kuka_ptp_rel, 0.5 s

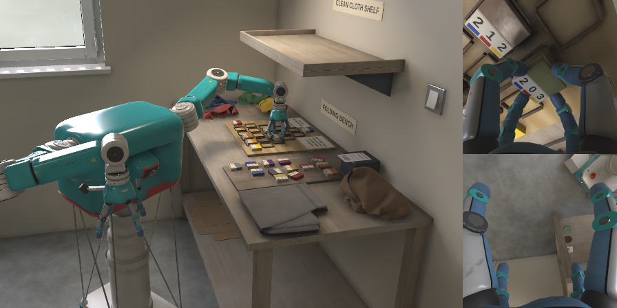R joints 87 81 -56 112 108 -102 -35, 419 -317 956, 0 1 -100, 0 100 1, 126, tips 0 -73 123, 72 0 123, 0 72 123, -72 0 123. L joints 97 131 -112 77 -72 80 22, 173 769 853, 0 0 -100, 48 88 0, 41, tips 0 27 123, 27 0 123, 0 -28 123, -28 0 123. Torso joints 298. Base. Camera 1366 -1002 1623, -59 71 -38, 77 64 1

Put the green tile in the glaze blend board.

L: PTP_REL {A1 0.05, A2 -0.47, A3 -2.77, A4 0.01, A5 0.81, A6 -3.04, A7 -1.77}
L: GRIP(26.7)
